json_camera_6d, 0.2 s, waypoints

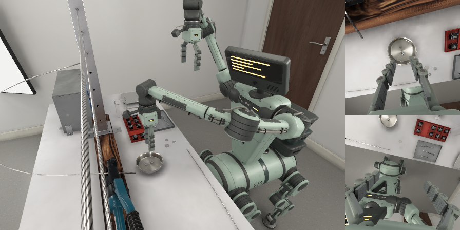R 77 -218 905, 0 86 51, -37 -48 79, 116. L -94 115 836, -1 86 52, -37 -48 79, 41. Camera 1410, 0 -86 -52
{"right": {"position": [0.077, -0.218, 0.905], "rotation": [-0.927, 0.190, -0.323, -0.375, -0.477, 0.795], "gripper": 0.116}, "left": {"position": [-0.094, 0.115, 0.836], "rotation": [-0.929, 0.184, -0.322, -0.370, -0.482, 0.794], "gripper": 0.041}}

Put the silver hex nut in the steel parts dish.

{"right": {"position": [0.077, -0.218, 0.905], "rotation": [-0.927, 0.189, -0.323, -0.375, -0.477, 0.795], "gripper": 0.116}, "left": {"position": [-0.078, 0.095, 0.831], "rotation": [-0.929, 0.185, -0.320, -0.370, -0.480, 0.796], "gripper": 0.050}}
